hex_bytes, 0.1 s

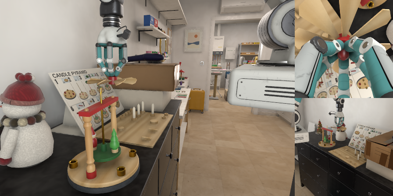R -123 53 651, -2 100 -4, -96 -1 29, 12, tips 0 -13 147, 12 -4 146, 8 10 147, -9 12 147, -14 -4 147. Base. Camera 1291, 0 22 98, 100 0 0

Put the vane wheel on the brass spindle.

9187A87A38057EE7DDFFF800800800800800800800800800800800800800800800800800800
